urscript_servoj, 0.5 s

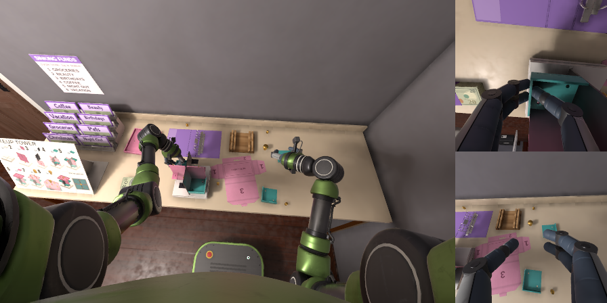R joints 12 -12 121 51 -82 61, 521 -198 302, 70 6 -71, 9 -100 1, 39, tips 0 -29 146, 12 28 147, -12 28 147. L joints 18 22 56 36 -97 73, 529 303 91, -13 0 -99, 0 -100 0, 0, tips 0 8 145, 12 -8 146, -12 -8 146. Torso joints 797. Base. Camera 100 5 1006, 50 4 -87, 7 -100 0
servoj([0.2078, -0.2116, 2.1173, 0.8879, -1.4358, 1.0726]) # right
rq_move(175) # right
set_thumb([0.000, -0.029, 0.146]) # right
set_index([0.012, 0.028, 0.147]) # right
set_middle([-0.012, 0.028, 0.147]) # right
servoj([0.3108, 0.3762, 0.9780, 0.6270, -1.6854, 1.2742]) # left
rq_move(255) # left
set_thumb([0.000, 0.008, 0.145]) # left
set_index([0.012, -0.008, 0.146]) # left
set_middle([-0.012, -0.008, 0.146]) # left
set_torso([0.797])
set_base([0.000, 0.000, 0.0000])

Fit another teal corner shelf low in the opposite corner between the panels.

rq_move(176) # right
servoj([0.3101, 0.3864, 0.9375, 0.6251, -1.6603, 1.2565]) # left
set_thumb([0.000, -0.005, 0.139]) # left
set_index([0.012, 0.003, 0.142]) # left
set_middle([-0.012, 0.002, 0.141]) # left
set_base([0.000, 0.000, -0.0001])
